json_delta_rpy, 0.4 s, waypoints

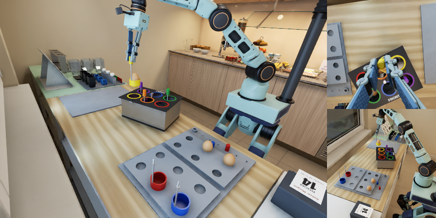R 594 -353 351, 21 3 -98, 16 -99 0, 17. Base. Camera 992 341 491, -59 -67 -45, -77 64 7

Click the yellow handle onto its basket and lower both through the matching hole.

{"arm": {"position": {"x": -23.3, "y": -42.8, "z": -28.9}, "rotation": {"roll": 0.1, "pitch": -0.1, "yaw": 2.4}, "grip": 0.00}}
